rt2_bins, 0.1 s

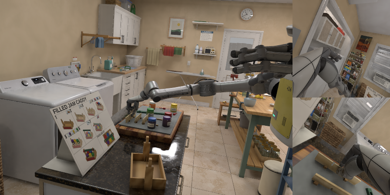R 877 -353 1013, 10 -1 -99, 99 -6 10, 0, tips 17 42 134, 18 56 135, 7 47 79, -11 44 70. L 391 470 1434, 86 -37 -34, -49 -78 -40, 104, tips 9 10 133, 25 -112 135, 6 -113 135, -11 -113 131. Base. Camera 498 975 1465, 20 -95 -23, -97 -23 9

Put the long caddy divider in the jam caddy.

0 128 129 139 128 127 129 254 129 131 125 129 126 125 128 128 127 128 128 127 128 128 128 128 128 128 0 128 128 128 128 128 128 128 128 128 128 128 128 128 128 128
